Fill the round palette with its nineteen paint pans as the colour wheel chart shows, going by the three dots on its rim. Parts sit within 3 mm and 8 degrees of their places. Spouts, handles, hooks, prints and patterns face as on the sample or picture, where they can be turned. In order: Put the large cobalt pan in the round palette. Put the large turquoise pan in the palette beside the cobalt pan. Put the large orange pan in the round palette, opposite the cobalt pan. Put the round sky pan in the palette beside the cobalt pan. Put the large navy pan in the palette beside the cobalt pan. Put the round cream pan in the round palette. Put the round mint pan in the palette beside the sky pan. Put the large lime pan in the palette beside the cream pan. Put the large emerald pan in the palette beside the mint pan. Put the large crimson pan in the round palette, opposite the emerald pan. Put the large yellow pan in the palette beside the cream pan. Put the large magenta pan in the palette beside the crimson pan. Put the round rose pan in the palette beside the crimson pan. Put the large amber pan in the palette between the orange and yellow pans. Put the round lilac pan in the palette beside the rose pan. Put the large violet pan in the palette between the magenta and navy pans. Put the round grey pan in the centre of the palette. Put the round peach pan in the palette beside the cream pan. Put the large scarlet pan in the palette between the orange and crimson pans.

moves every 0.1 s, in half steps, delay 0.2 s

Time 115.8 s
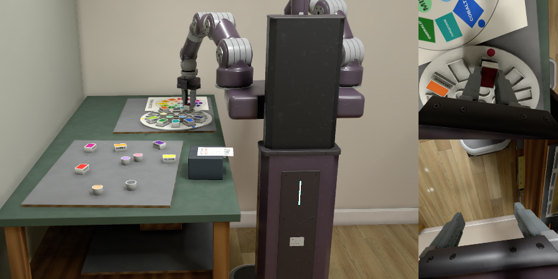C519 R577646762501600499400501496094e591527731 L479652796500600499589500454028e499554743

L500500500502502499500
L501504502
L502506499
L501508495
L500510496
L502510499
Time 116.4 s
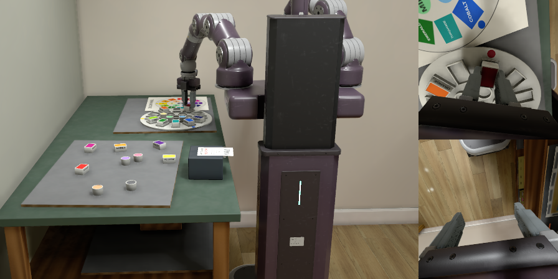C519 R577646762501600499400501496094e591527731 L479653797501600500588500453028e498555743

hold
L502500499501500502500
hold
hold
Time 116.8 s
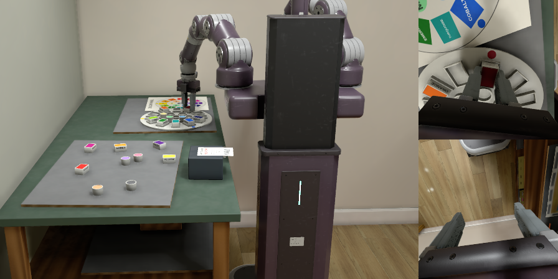C519 R577646762501600499400501496094e591527731 L479655796500600500588500453028e498557743

L503500498500500500510
L503500498500500500508
hold
hold
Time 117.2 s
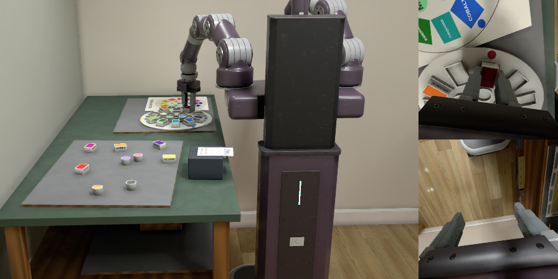C519 R577646762501600499400501496094e591527731 L479655796500600500588500453031e498557743

L501486497
L501468497
L500460484500498500500
L497462455500496500500
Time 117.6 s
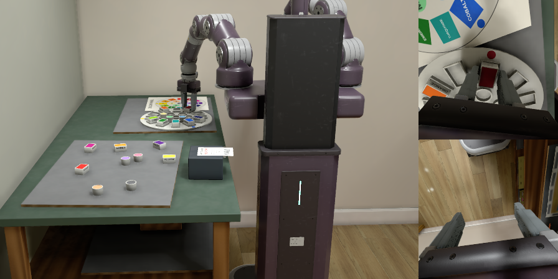C519 R577646762501600499400501496094e591527731 L479655796500600500588500453036e498556743

L494472427500492500520
L492484405500490500500
L490494394499488498500
L489498392497488499500
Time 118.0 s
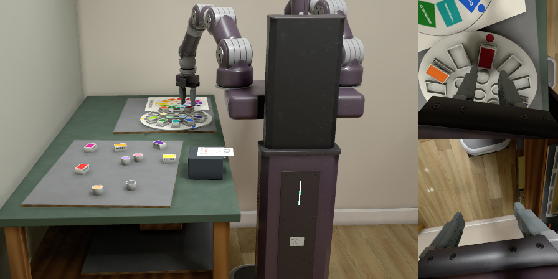C519 R577646762501600499400501496094e591527731 L478648788500600501590501456055e498544738

L489498392498490501500
L490498390498488501500
L490498390497488499500
L490500390497488499500
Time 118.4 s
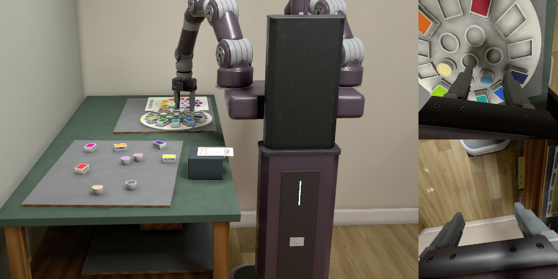C519 R577646762501600499400501496094e591527731 L476647764500600501593501464056e495533727

L488500391498488501500
L489498392498490501500
L489498392498488501500
L490500390498488501500
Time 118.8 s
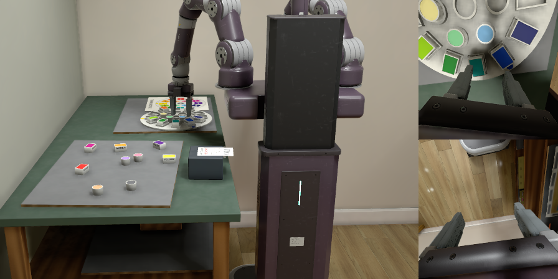C519 R577646762501600499400501496094e591528731 L473647741500600501596500473056e492526715

L488500391497490499500
L487500389497488499500
L490498390498488501500
L493498390498488501500
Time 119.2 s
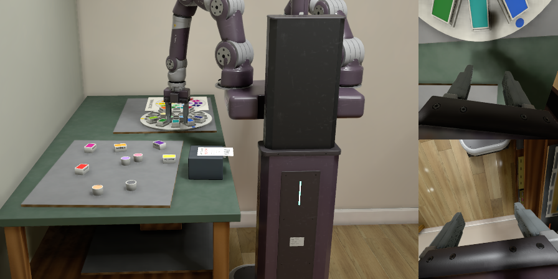C519 R577646762500600499400500496094e591528731 L471647717500600501598500481056e487523703

L492500389498488501500e485496428
L493500387497488499500e487498424
L495498386497488499500e490498420
Re498500501 L496498388498490501500e497500420
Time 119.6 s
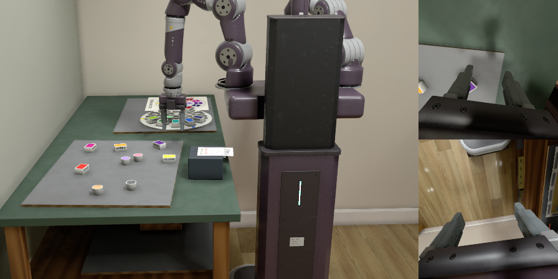C519 R577646762500600499400500496094e591528731 L468647690500600501600500491056e482521683

L499498389498490501500e502502417
L501498388498488501500e506502417
Re498500501 L503502391500488500500e512506423
L505508399500490500500
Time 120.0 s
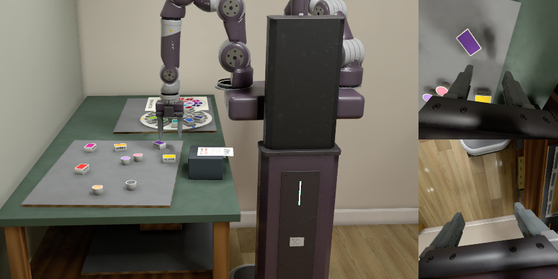C519 R577646762501600499400501496094e591528731 L468647670500600500600500499056e481521670

L505516427497494499500
L505524462497496499500
L502522485
hold
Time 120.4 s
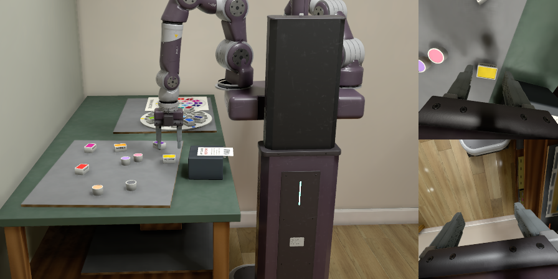C519 R577646761500600499400500496094e591528732 L468649650500600501600500506056e483523655

L503502498498500501500
hold
hold
L498508501
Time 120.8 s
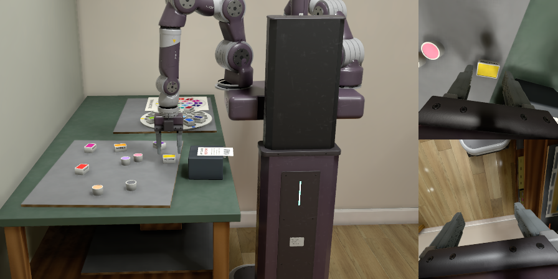C519 R577646762501600499400501496094e591528731 L469652648500600500600500507056e481526653

Re498500501 L499516503500498500500e494518501
Re497500502 L501520502e498522501
Re497500502 L500520500e498522501
Re497500502 L502514499e498516501
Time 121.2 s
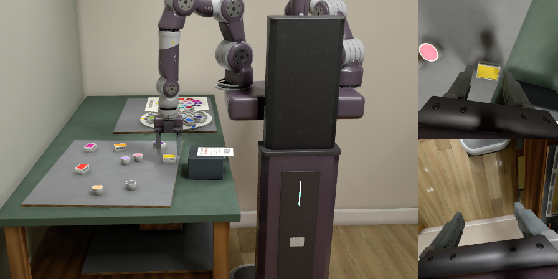C519 R577646762501600500400501496094e590528732 L468654649500600500600500508056e480528653

Re497500502 L502508499e501510502
hold
hold
hold
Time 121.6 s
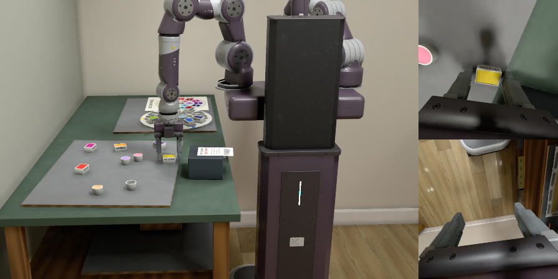C519 R577646762501600500400501496094e590527732 L468658649500600500600500508056e480531653

L502498499500500500482
hold
hold
hold
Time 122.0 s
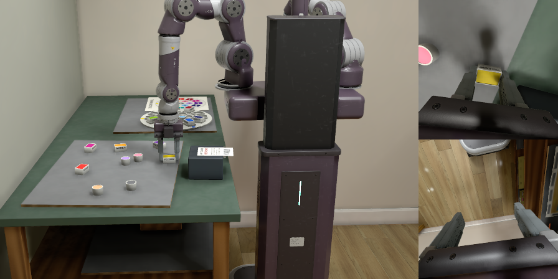C519 R577646762501600499400501496094e590527732 L468658649500600500600500508042e480531653

L502492499500500500495
L503478501
L498462513
L493446535
L488450561
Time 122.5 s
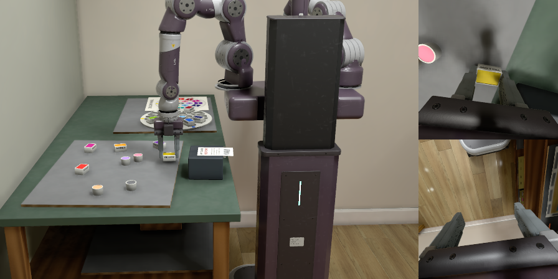C519 R577646761501600499400501496094e590527732 L468655649500600500600500508042e481530654

L482470587
L477488602503502501500
L475496606
L478498607
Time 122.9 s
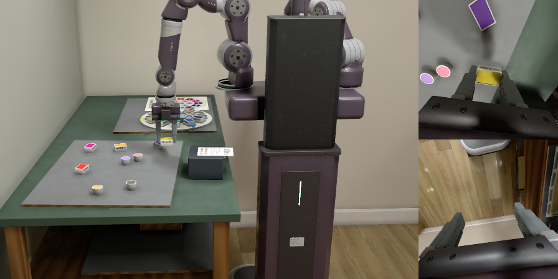C519 R577646762501600499400501496094e590527732 L464646664500600499600500508042e484522665

L479498606
L479498606503502501500
L478498607
L478498607
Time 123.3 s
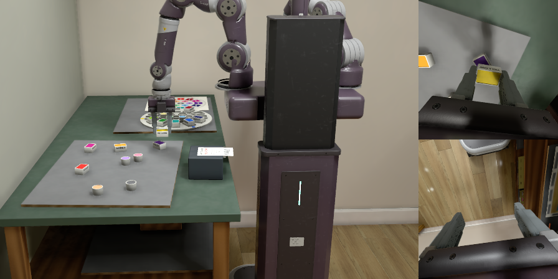C519 R577646762501600500400501496094e590527732 L459646687500600499600500507042e482522680

L476498605504500500500
L478498604
L478498604503502501500
L478498604
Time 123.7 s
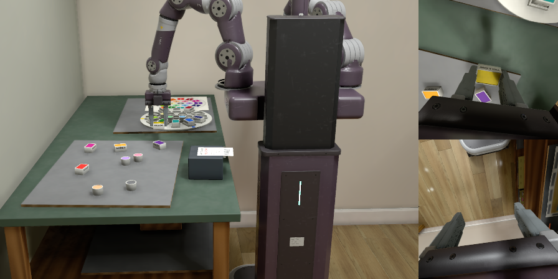C519 R577646762501600499400501496094e590527732 L453646710500600499600500506042e481525694

L476498605
L476498605
L476496605
L478496604503502501500
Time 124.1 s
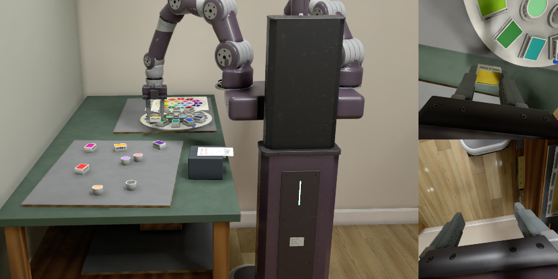C519 R577646762501600499400501496094e590527732 L448646733500600499600500505042e479530706

L478498604
L480498598
L482498590
L484506575
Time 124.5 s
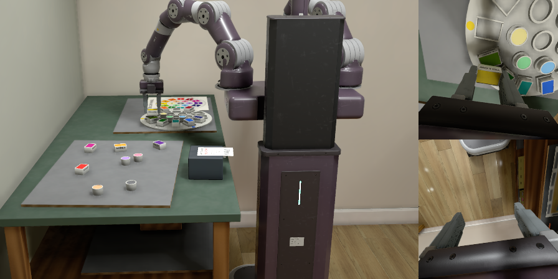C519 R577646762501600499400501496094e590527732 L442646756500600499600500505042e478539718

L489520551503502501500
L494526529
L500522512
L501512502
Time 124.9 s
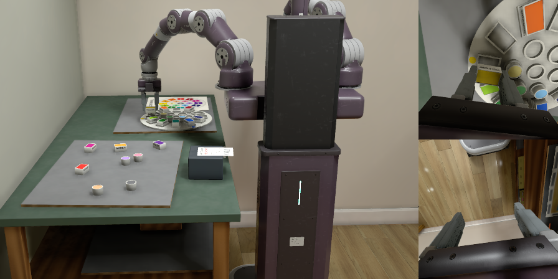C519 R577646762501600499400501496094e590527732 L439649770500600499600500504042e476550727

hold
hold
hold
L502502499
L503508501
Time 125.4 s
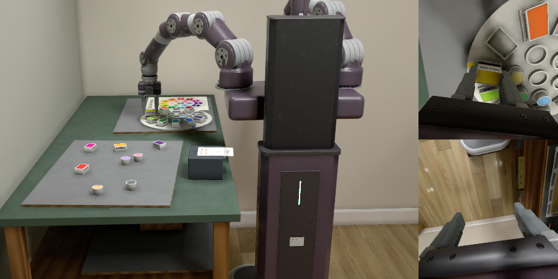C519 R577646762501600499400501496094e590527732 L439652771500600500600500504042e476553728

L502508499500498500500
L502506496
L502510496
L503512498
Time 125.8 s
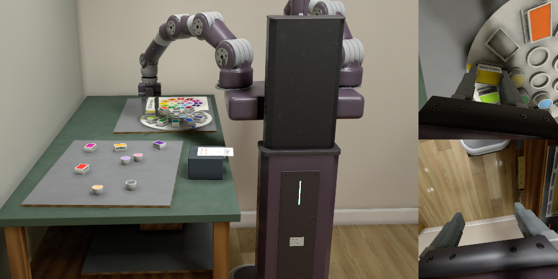C519 R577646762501600499400501496094e590527732 L439654771500600500600500505042e476555728

L502506499
hold
hold
L502498499500500500510
L502498499500500500508
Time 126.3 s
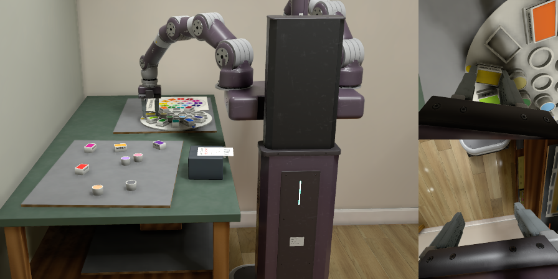C519 R577646762501600499400500496094e590527732 L439656771500600500600500505042e475556728

hold
hold
L502494496
L502474496
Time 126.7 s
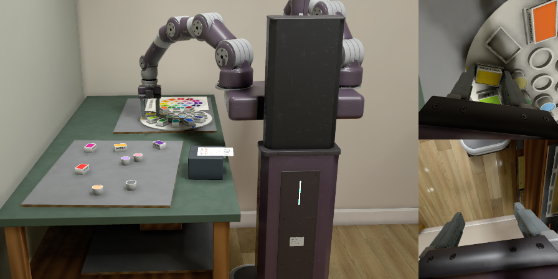C519 R577646762501600499400501496094e590527732 L439656771500600500600500505050e475557729

L500454493
L489456469500502500500
L475468443500504500492
L462482418500506500500
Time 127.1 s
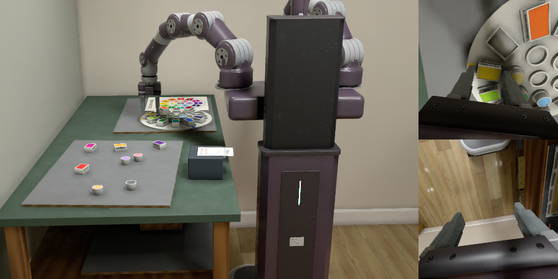C519 R577646762501600499400501496094e590527732 L439651770500600500600500505050e476552727

L457492405500506500500
L457496400500506500500
L456498398498506501500
L455498397498508501500
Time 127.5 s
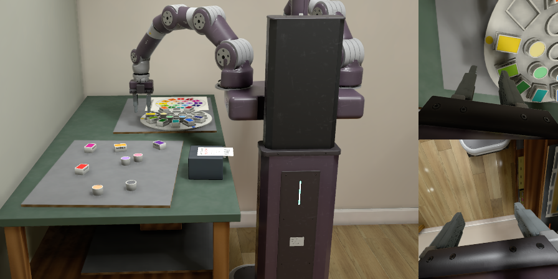C519 R577646762501600499400501496094e590527732 L431647754500600501600500501042e472545718

L456498398498508501500
L456498398498506501500
L454498399498506501500
L455498397498506501500
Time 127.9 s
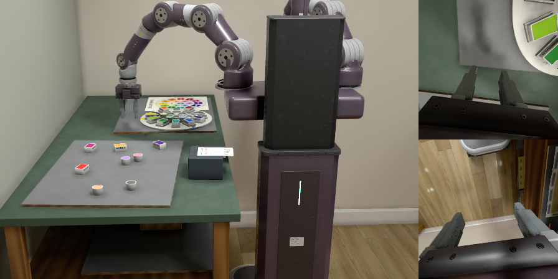C519 R577646762501600499400500496094e590527732 L421647732500600501600500495042e465542706

L455498397498506501500
L454498399498506501500
L454498399498508501500
L456498398498508501500
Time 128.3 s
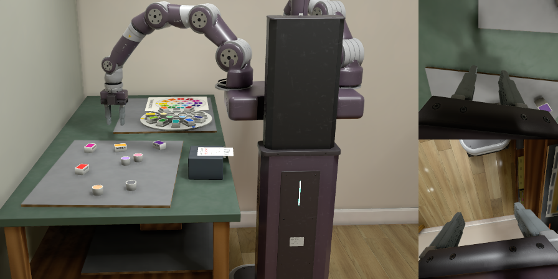C519 R577646762500600499400500496094e590527732 L411647710500600501600500491042e460542693

L456498398498506501500
L457504405498506501500
L463512419498506501500
L479520450
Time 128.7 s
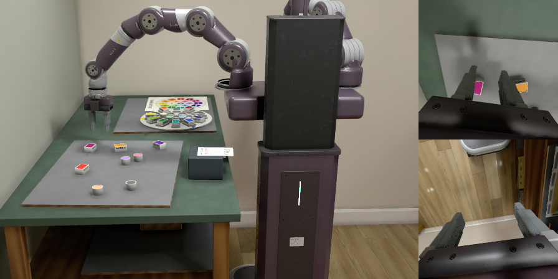C519 R577646762500600499400500496094e590527732 L400647688500600501599500485042e454545681

L492524479
L500514496
hold
hold
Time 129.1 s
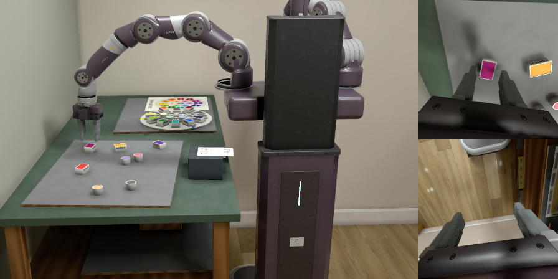C519 R577646761501600499400501496094e590527732 L395651676500600500598500483042e451551674

hold
L499508498500502500500
L499518498
L501522497
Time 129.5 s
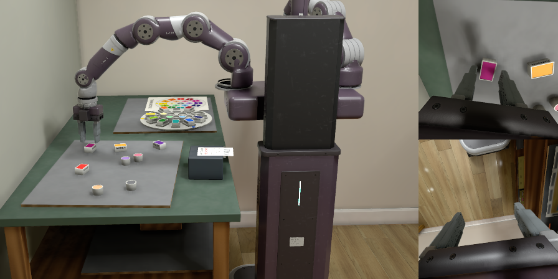C519 R577646762501600499400501496094e590527732 L395652676500600500599500483042e451552674

L502522499
L502514499
L502506499
hold
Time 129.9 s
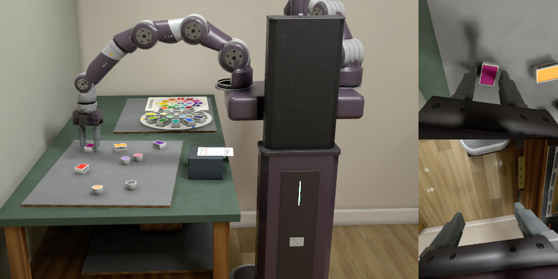C519 R577646762501600499400501496094e590527732 L395657676500600500598500482042e449556674

hold
L502498499500500500482
hold
hold
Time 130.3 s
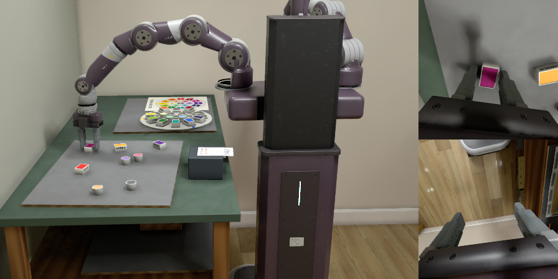C519 R577646762501600499400501496094e590527732 L395658676500600500598500482042e449557674

hold
L503496498
L503486498500500500495
L505470501
L515452514500504500500
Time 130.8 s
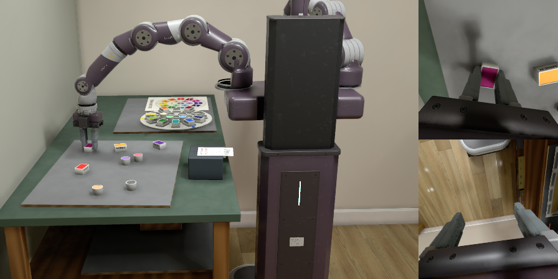C519 R577646762501600499400501496094e590527732 L395658676500600500598500482029e449557674

L531442533500508500500
L549456555502512499500
L564476571502516499500
L571490579500516500500
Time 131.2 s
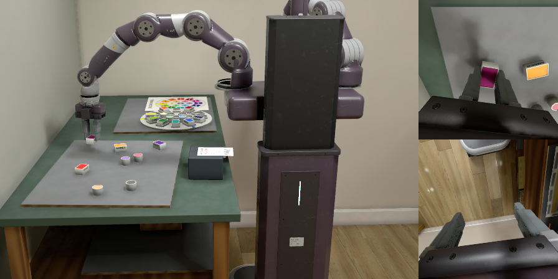C519 R577646762501600499400501496094e590527732 L398649680500600500598500479028e452548677

L571496579499516498500
L570498577501518497500
Re498500501 L571498579502518499500e537486543
L571498579502516499500
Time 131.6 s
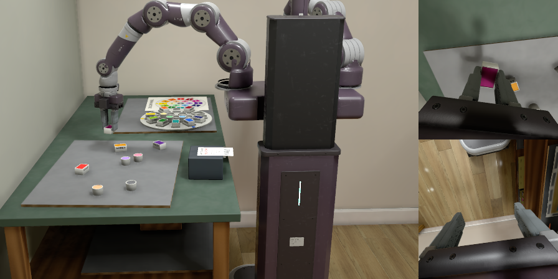C519 R577646762501600499400501496094e590527732 L412646696499600499595500467028e460538686

L572498581502516499500
L571498579502518499500
L571500579502518499500
L572500578502516499500
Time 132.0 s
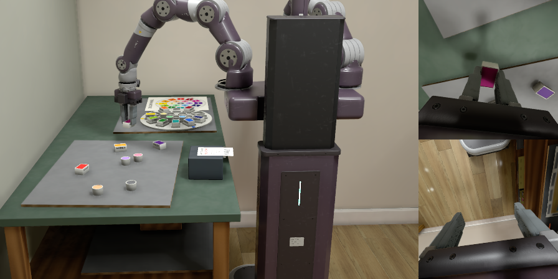C519 R577646762501600499400501496094e590527732 L427646714499600499589500455028e468535696

L571498579502516499500
L571498579502518499500
L571498579502518499500
L572498578502516499500
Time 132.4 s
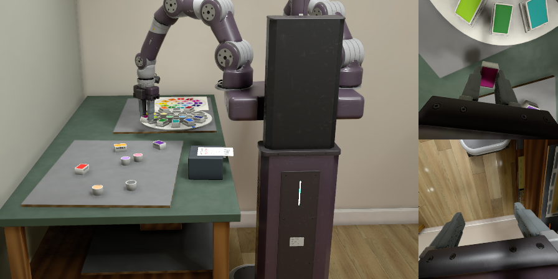C519 R577646762501600499400501496094e590527732 L442646732499600500583500444028e477533707

L572498578501516497500
L571498579501518497500
L571498579502518499500
L572498578502516499500
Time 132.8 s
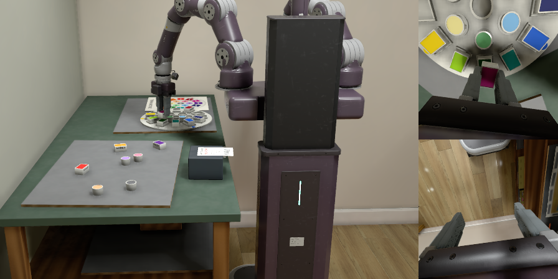C519 R577646762501600499400501496094e590527732 L457646749500600499575500434028e485533717

L571498579502516499500
L572498581502518499500
L571498579502518499500
L564498571502516499500
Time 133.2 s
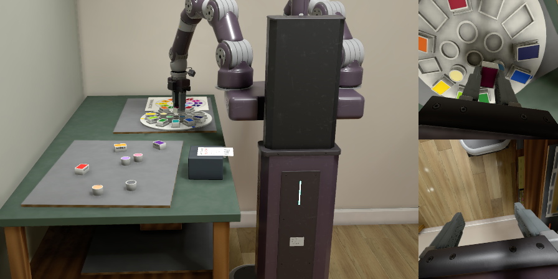C519 R577646762501600499400501496094e590527732 L472646766500600499566500425028e494536726

L557500564502514499500
L544512546502510499500
L530522531503506501500
L516522516
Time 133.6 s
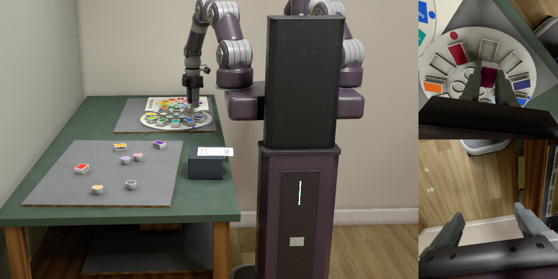C519 R577646762501600499400501496094e590527732 L486646782500600499556499417028e502541734

L508516505
L502508499
hold
hold
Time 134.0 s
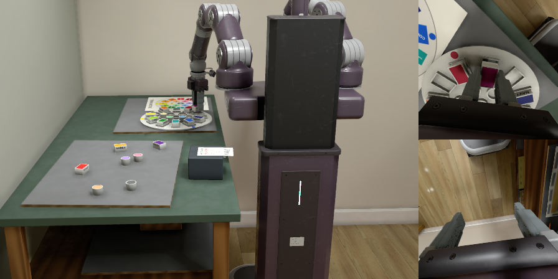C519 R577646762501600499400501496094e590527732 L490651787500600500554500416028e504546738

hold
L503502498500502500500
L503506498
L502508496
L501508497
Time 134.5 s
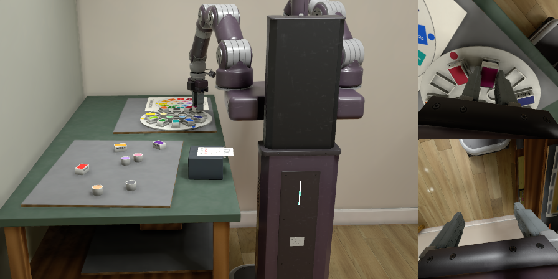C519 R577646762501600499400501496094e590527732 L490652787500600500553500415028e504546738

L501510497
L502510499
L502506499
hold
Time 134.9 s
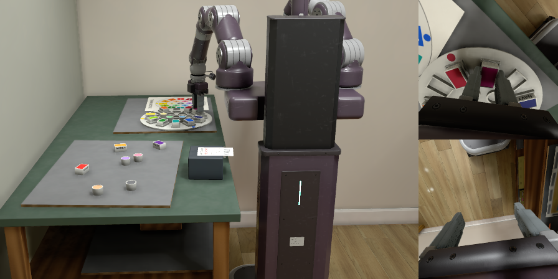C519 R577646762501600499400501496094e590527732 L490655787500600500553500415028e504548738

hold
hold
L501500497500500500510
L501500497500500500508
L502498499
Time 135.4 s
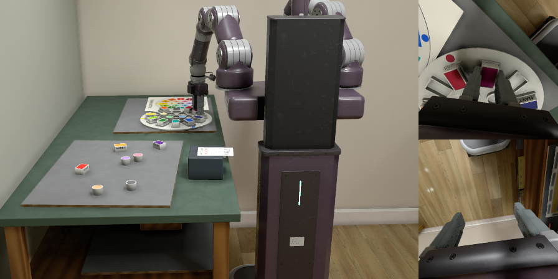C519 R577646762501600499400500496094e590527732 L490655787500600500553500415028e504549739

hold
L503484498
L502462496
L494454482
